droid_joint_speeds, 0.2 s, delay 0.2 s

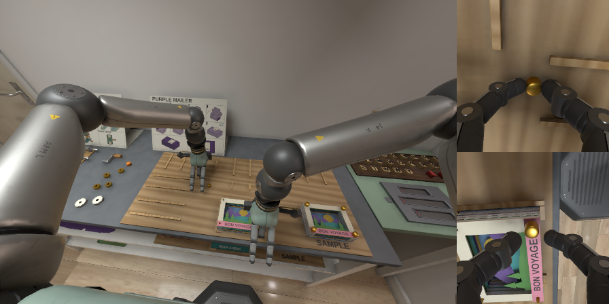R joints 110 21 -108 133 -70 6 21, 349 -67 88, 1 0 -100, -100 0 -1, 21, tips 0 -20 145, 23 103 129, 0 18 147, -23 103 129. L joints 104 26 -124 86 -63 15 -30, 588 186 27, 0 -1 -100, 100 0 0, 13, tips 0 17 145, 23 -103 129, 0 -14 147, -23 -102 129. Torso joints 673. Base. Camera 138 10 605, 72 8 -69, 11 -99 0

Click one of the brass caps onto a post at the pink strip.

[-0.01, 0.00, 0.00, 0.00, 0.00, -0.01, 0.00, 0.91, 0.000, 0.033, 0.000, 0.000, 0.000, 0.000, 0.000, -0.028, 0.003, 0.000, 0.000, 0.000, 0.00, 0.00, 0.00, 0.00, 0.00, 0.00, 0.00, 1.00, 0.000, -0.010, -0.006, 0.000, 0.012, 0.011, 0.000, 0.008, -0.003, 0.000, 0.014, 0.013, 0.000, 0.000, 0.000, 0.00]
